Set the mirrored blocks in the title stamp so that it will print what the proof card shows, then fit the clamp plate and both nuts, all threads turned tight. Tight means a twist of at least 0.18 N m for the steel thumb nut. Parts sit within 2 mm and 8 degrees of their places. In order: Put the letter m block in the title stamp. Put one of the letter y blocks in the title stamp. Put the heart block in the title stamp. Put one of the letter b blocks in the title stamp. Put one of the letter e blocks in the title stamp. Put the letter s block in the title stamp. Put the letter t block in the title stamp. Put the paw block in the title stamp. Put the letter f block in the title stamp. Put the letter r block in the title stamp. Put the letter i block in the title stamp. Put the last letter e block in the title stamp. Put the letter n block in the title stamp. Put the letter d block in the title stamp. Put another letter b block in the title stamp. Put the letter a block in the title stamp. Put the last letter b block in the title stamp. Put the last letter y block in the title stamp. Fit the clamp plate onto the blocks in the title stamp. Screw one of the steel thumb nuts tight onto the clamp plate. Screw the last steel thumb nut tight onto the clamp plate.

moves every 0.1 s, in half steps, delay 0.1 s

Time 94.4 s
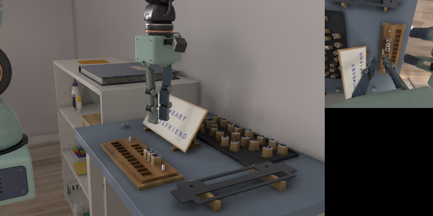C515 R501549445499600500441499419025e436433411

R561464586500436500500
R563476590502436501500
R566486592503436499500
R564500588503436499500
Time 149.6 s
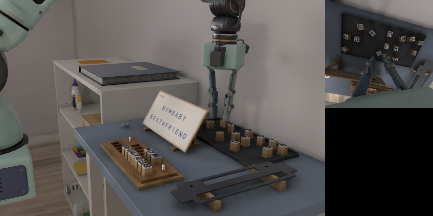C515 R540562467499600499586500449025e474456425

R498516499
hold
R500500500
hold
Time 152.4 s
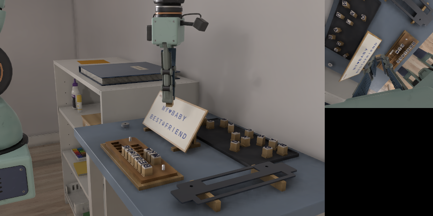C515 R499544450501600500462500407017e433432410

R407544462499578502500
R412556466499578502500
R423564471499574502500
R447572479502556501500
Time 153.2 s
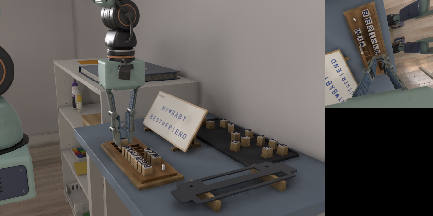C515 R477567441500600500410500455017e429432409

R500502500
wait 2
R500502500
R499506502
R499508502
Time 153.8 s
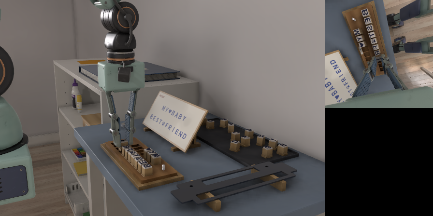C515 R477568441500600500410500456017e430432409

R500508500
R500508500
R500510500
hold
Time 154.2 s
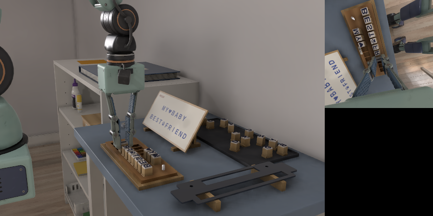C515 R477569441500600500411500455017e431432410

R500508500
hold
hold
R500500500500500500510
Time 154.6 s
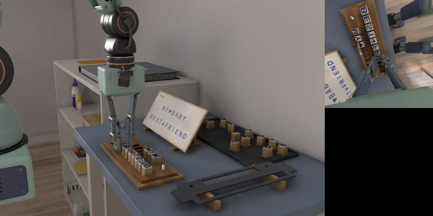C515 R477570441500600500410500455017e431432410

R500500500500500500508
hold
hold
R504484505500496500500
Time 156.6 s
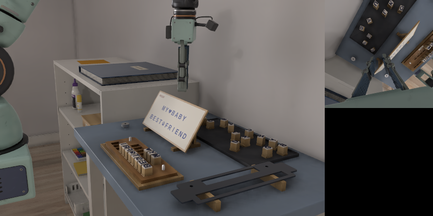C515 R518547494500600499489499401025e461452437

R515586517501472498500
R506568506501480498500
R500542500
R498518499
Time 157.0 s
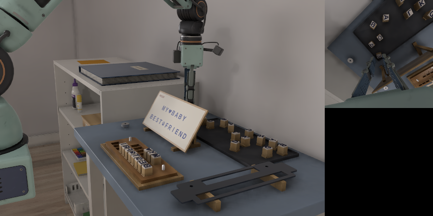C515 R521564498499600499508499400025e466458441

hold
R500502500
hold
hold
R500510500
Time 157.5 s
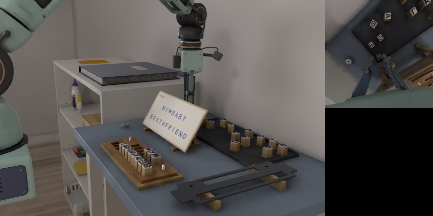C515 R521565498500600500508500400025e466458441

R501522498e510508499
R501528498e512510501
R500524500e508508503
R499514502
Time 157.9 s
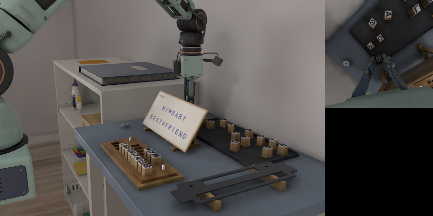C515 R521570498500600499507500400025e468459442

R500508500500500500484
hold
hold
hold
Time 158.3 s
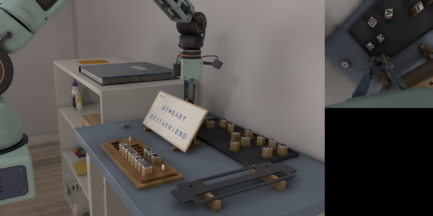C515 R521571498500600499507499400017e468460442

R500494500
R500466500500496500500
R500434500500488500500
R496412495501468498500
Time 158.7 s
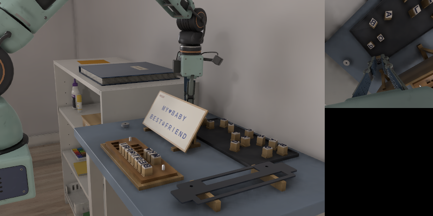C515 R521564498500600500511500401017e466457440

R489404488500448500500
R476404474499438502500
R466414461499438502500
R450434445500438500500
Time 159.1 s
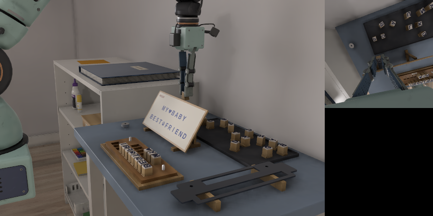C515 R516544492500600500551500414017e460448430

R439454433500436500500
R433476427499436502500
R433494424498438503500
R431510423499438502500
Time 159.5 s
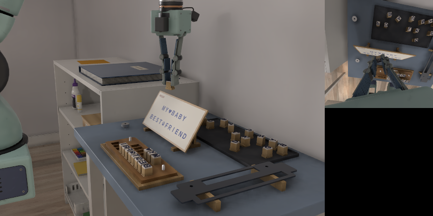C515 R502538477501600500585500447017e446437417

R432520426499438502500
R433530427499438502500
R435538428497436501500
R436544431499436502500
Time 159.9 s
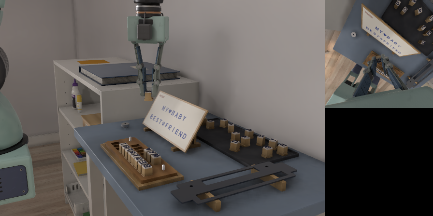C515 R488544461501600500600500491017e432432408

R439550433499436502500
R444562439500436500500
R453568447500440500500
R470568466500460500500
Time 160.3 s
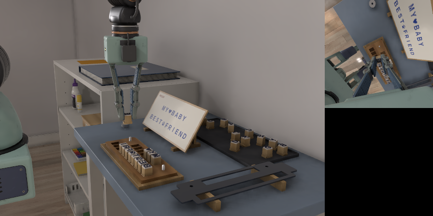C515 R476557447500600500593500537017e425431405

R486562486499482502500
R495544497
R500524500498498499500
hold
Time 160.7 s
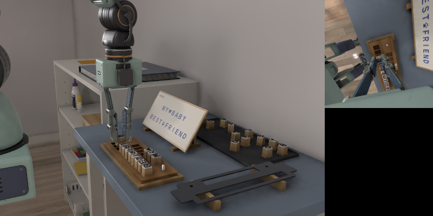C515 R475567445500600500589501545017e432432407

R500500500
R500500500
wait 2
R500502500
R501506498
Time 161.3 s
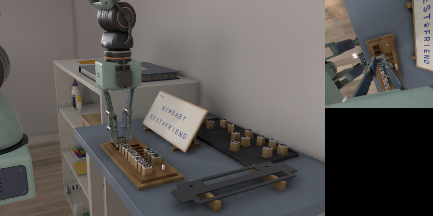C515 R475568445500600499589500545017e432432407

R501508498
R502508501
R500508500
R500508500
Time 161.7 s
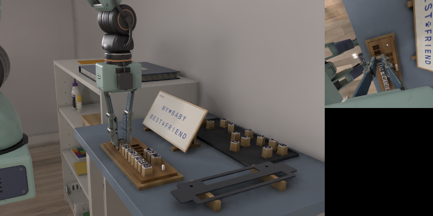C515 R475569445500600499589500545017e434432408

R500506500
hold
hold
R500500500500500500510
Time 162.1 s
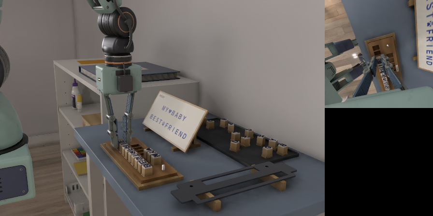C515 R475570445500600499589500545017e434432408

R500500500500500500508
hold
hold
R502482501
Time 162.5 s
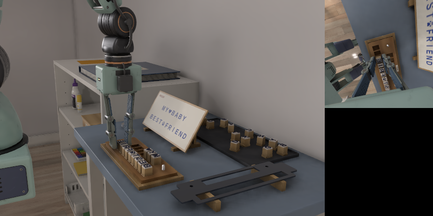C515 R475570445500600499589500545025e434432408

R506448502500498500500
R522422503500494500500
R548416508500490500500
R574426511500488500500
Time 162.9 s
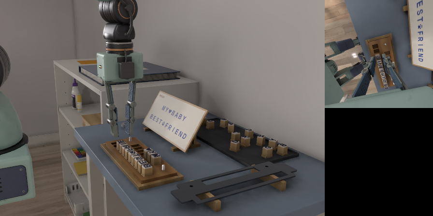C515 R478558446500600500588500548025e426431405

R592440513500488500500
R601458514499488502500
R607472516499488502500
R612482517500488500500
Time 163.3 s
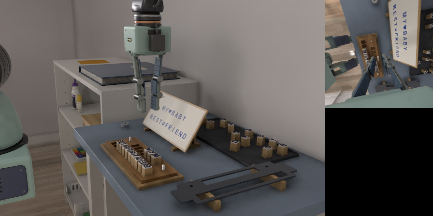C515 R498546449500600499583501555025e438433407

R610488515501488498500
R610494515501488498500
R609500517499488497500
R613508518499488497500
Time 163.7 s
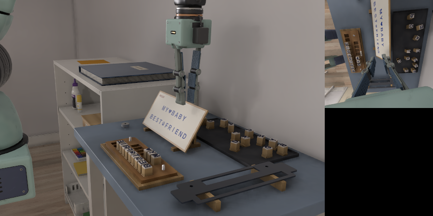C515 R521543453499600499578501563025e457440411

R610514518501488498500
R609520517501488498500
R604526517501488498500
R602538517501488498500
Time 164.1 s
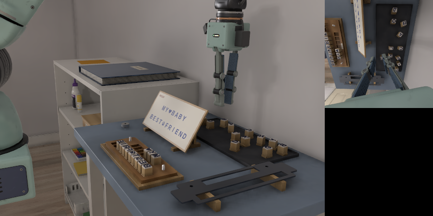C515 R545546457499600499572501570025e476454415

R598552515501488496500
R580562513501490496500
R552568508501492498500
R527558506501494498500
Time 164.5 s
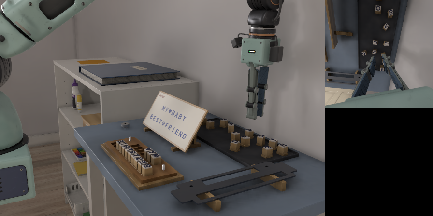C515 R564558459499600499566501575025e490472420

R511538505
R502516504
R500504500
hold
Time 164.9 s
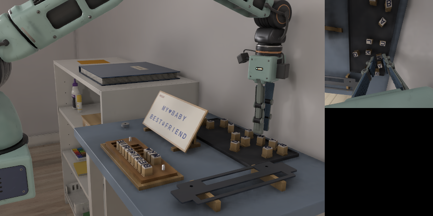C515 R566565460500600499565501576025e491474421

hold
hold
R500512500
R500522500
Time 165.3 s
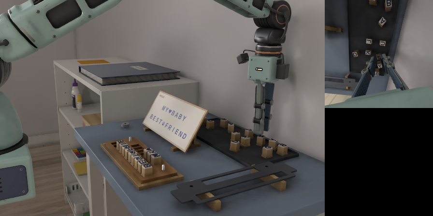C515 R566565460500600499565500576025e491474420

R500528500
R500524500
R500516500
R500508500
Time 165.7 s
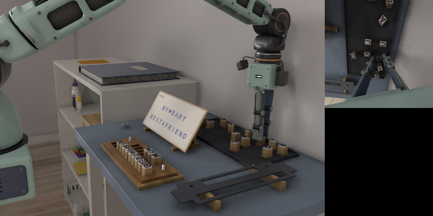C515 R566570460500600499565501576025e492476421

hold
hold
R500500500500500500484
hold
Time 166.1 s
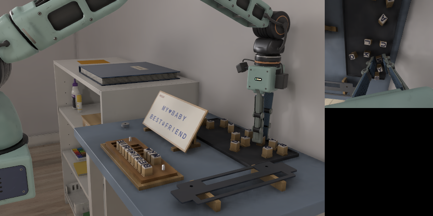C515 R566571460500600499565501576025e492476421

hold
hold
R500494500
R499464502
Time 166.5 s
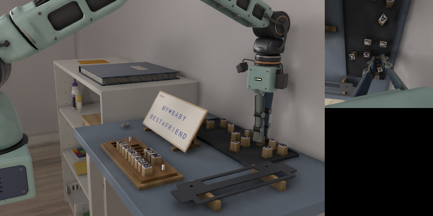C515 R566571460500600499565501576017e492476421

R494432501500502500500
R478414497500506500500
R456412494500510500500
R430422494500512500500
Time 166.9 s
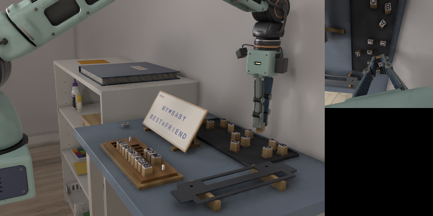C515 R563557460500600500567500574017e486466419

R412440492499512502500
R401458490499512502500
R397468489501512503500
R392476488501510503500
